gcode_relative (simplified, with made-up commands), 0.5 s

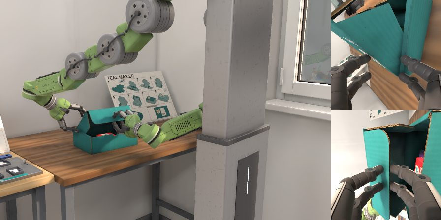R 471 -33 932, 98 -17 7, 7 -1 -100, 8, tips 18 -11 145, 18 13 148, -18 12 148, -18 -13 146. L 610 70 911, -14 -76 -64, 12 63 -77, 53, tips 19 33 146, 18 -35 147, -18 -36 147, -18 33 146. Base. Camera -735 1075 1324, 63 -75 -21, -76 -65 2

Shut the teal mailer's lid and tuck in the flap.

T1 G91 G1 X0.1 Y-0.7 Z-25.1 A5.1 B27.4 C0.9 S58.2
T1 M100 (thumb) -0.1 -25.1 1.1
T1 M100 (index) 0.0 18.1 0.1
T1 M100 (middle) 0.0 20.2 -0.5
T1 M100 (ring) 0.0 -35.4 -1.0
T2 G91 G1 X0.2 Y-2.1 Z-1.7 A3.1 B-0.5 C0.2 S66.1
T2 M100 (thumb) 0.0 0.2 -0.9
T2 M100 (ring) 0.0 3.6 0.0
